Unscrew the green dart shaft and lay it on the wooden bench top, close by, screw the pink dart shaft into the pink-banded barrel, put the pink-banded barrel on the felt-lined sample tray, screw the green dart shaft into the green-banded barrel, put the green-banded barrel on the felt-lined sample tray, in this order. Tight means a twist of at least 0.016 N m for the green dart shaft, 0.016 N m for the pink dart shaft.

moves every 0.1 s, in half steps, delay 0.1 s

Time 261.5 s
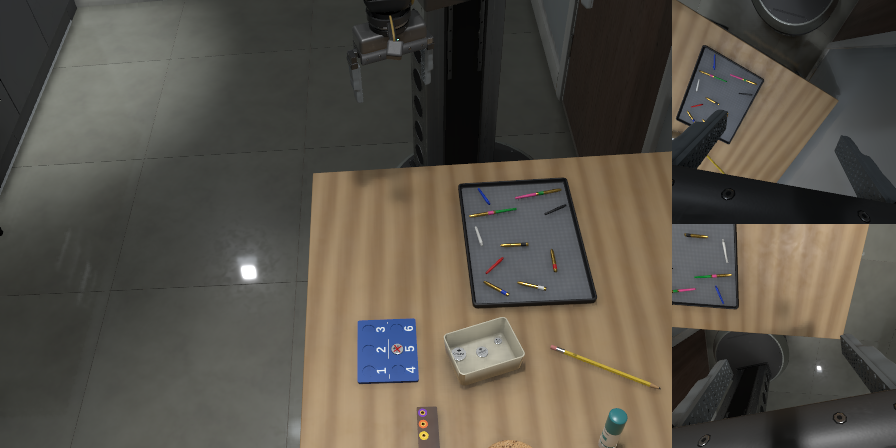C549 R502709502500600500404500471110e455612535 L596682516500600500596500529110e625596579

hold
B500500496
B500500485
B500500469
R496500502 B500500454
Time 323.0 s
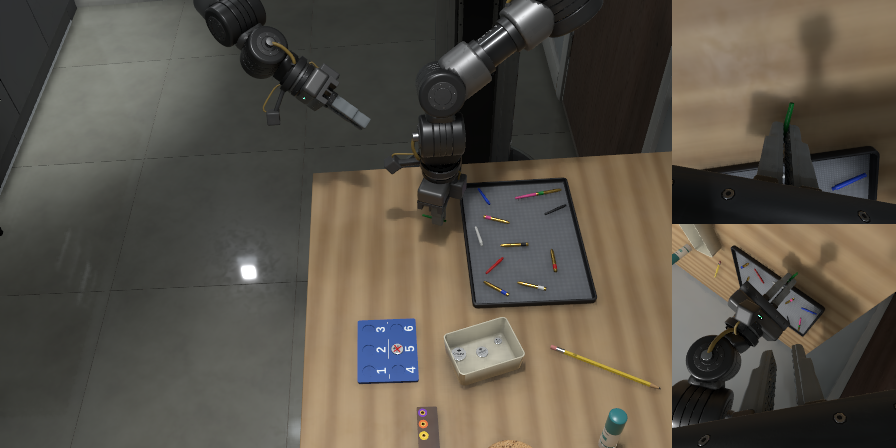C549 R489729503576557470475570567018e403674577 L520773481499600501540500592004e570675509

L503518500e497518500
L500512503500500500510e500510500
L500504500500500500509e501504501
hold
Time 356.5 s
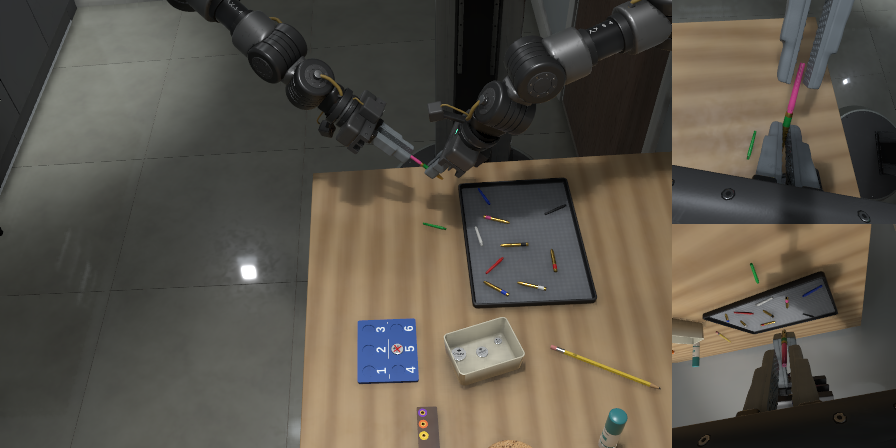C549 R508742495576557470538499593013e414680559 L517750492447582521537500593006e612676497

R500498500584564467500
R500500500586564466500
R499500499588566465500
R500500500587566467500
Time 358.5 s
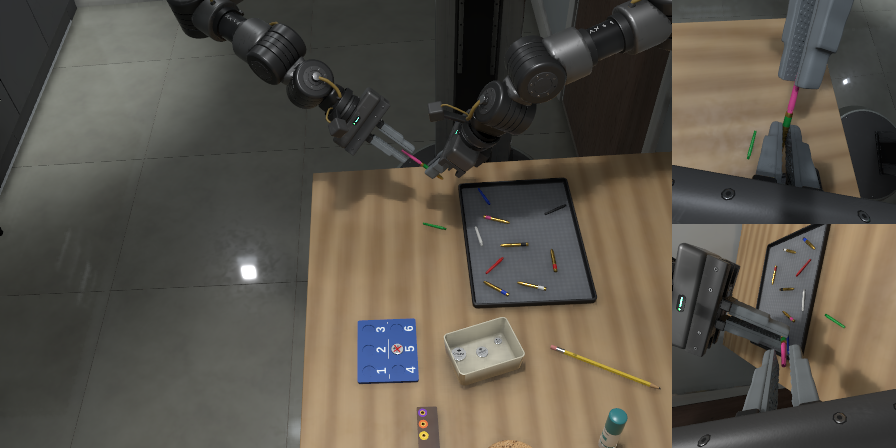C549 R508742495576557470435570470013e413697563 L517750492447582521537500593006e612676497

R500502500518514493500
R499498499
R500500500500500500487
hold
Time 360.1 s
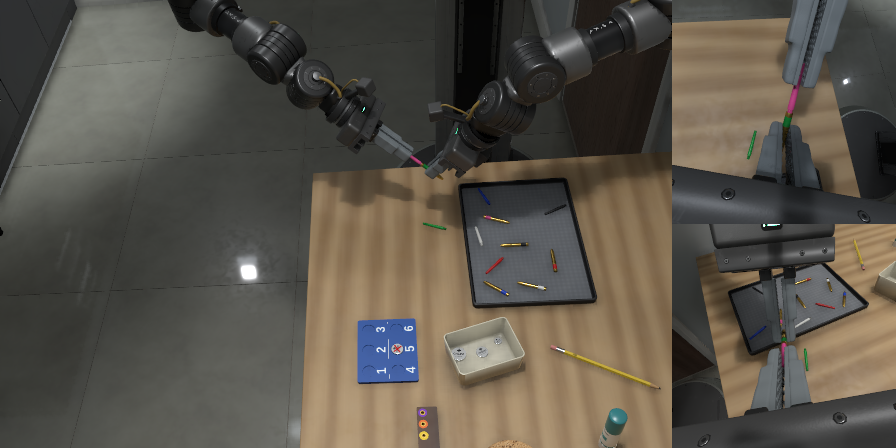C549 R508742495576557470477480405004e413693562 L517750492447582521537500593006e612676497

R500500500413436536500
R501498501413436536500
R501500501414436534500
R500500500413436533500
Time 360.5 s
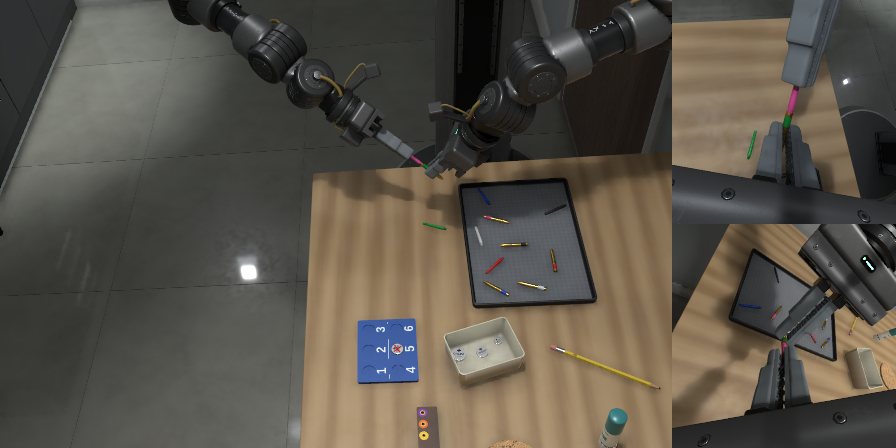C549 R508742495576558470530428437004e413688561 L517750492447582521537500593006e612676497

R500500500413436533500
R500500500414436534500e501480496
R500500500414436534500
R500500500412434535500
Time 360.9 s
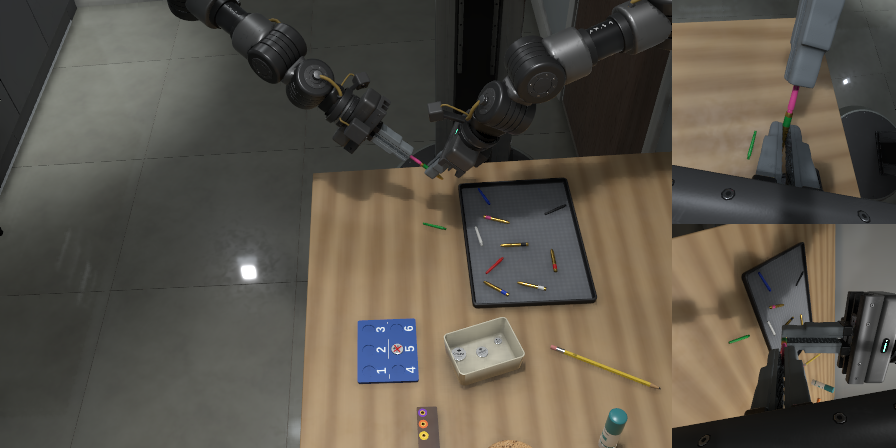C549 R508742495576557469563423511004e413686561 L517750492447582521537500593006e612676497

R500500500414436534500
R500500500414436534500e504478493
R500498500414434534500
R500500500413434533500
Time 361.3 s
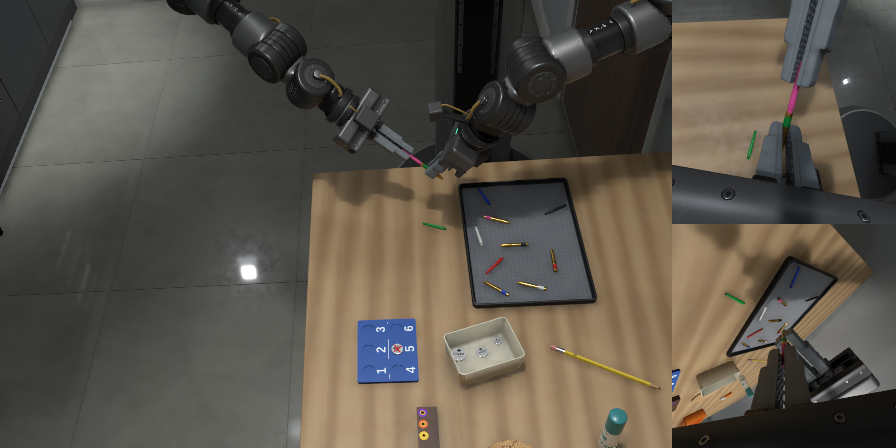C549 R508742495576557469555468577004e413682560 L517750492447582521537500593006e612676497

R500500500413434533500
R500500500414436534500
R500498500414436534500e503478494
R501500501413436533500
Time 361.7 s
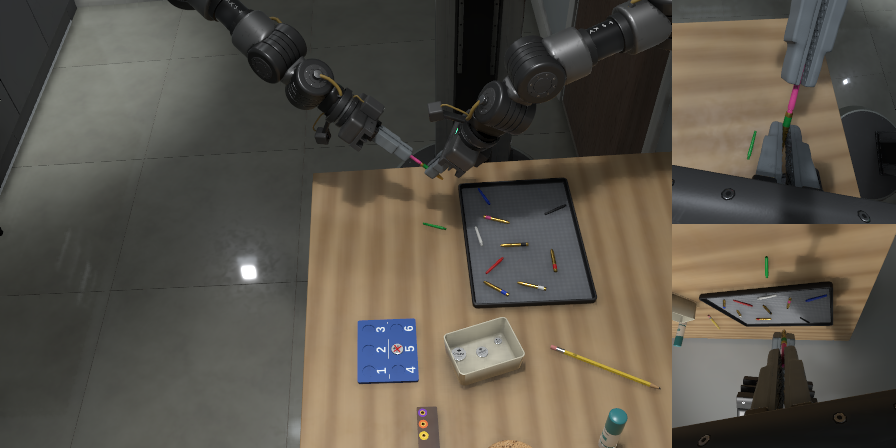C549 R508742495576557469511535593004e414679559 L517750492447582521537500593006e612676497

R501500501420440531510
R501500501450462521509
R500500500480484509500
hold
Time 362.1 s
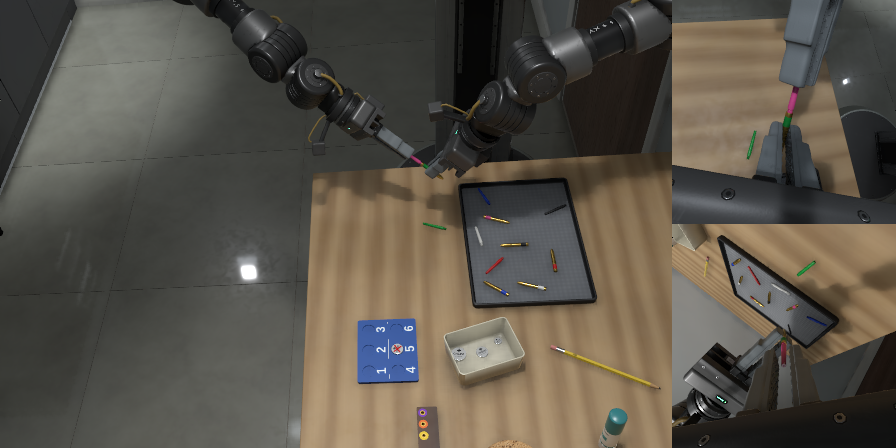C549 R508742495576557469473571565013e415676558 L517750492447582521537500593006e612676497

hold
hold
R500498500535526486500e499502501
R500498500572554472500
R500500500586564466500
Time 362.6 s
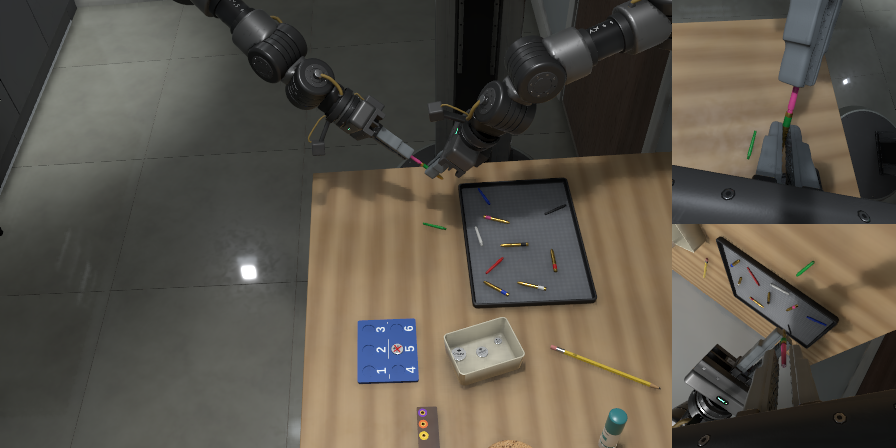C549 R508742495576558470480565573013e415676558 L517750492447582521537500593006e612676497

R501500501586564466500e496516504
R501500501587566467500
R500500500587566467500
R500502500586564466500
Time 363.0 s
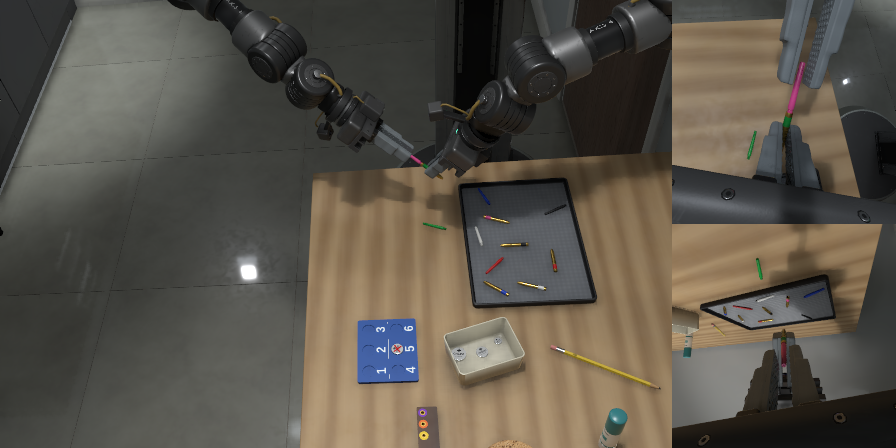C549 R508742495576557470532508594013e414679559 L517749492447582521537500593006e612676497

R500500500586566466500e497516503
R500500500587566467500
R500498500588566465500
R500498500586566466500
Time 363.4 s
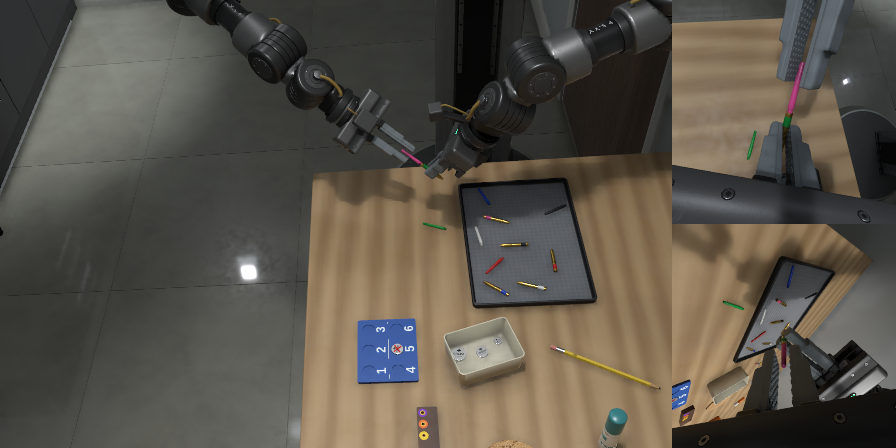C549 R508742495576558470563445555013e413683560 L517750492447582521537500593006e612676497

R500498500586566466500e497514506
R501500501586564466500
R500500500586564466500
R501502501587564467500
